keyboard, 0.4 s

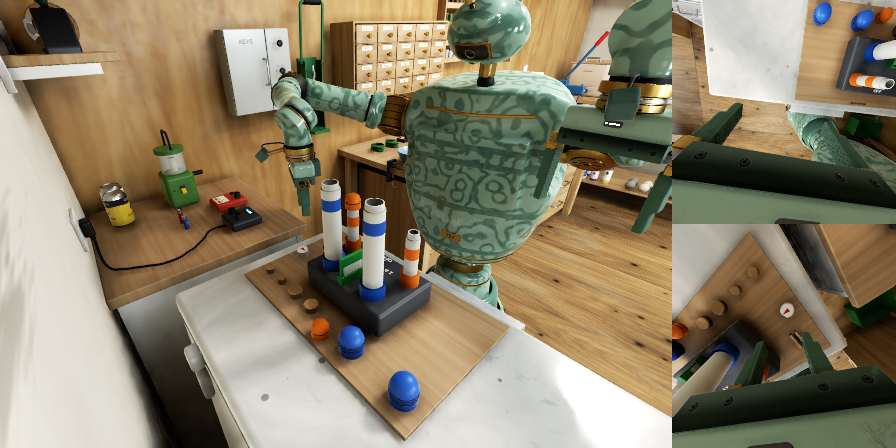R -91 356 731, 0 100 0, -24 0 97, 48. L 330 205 398, -8 100 -5, -54 -1 84, 110. Camera 516, -2 49 87, 100 4 0

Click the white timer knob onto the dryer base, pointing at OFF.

R> a13 f74 w6 e13
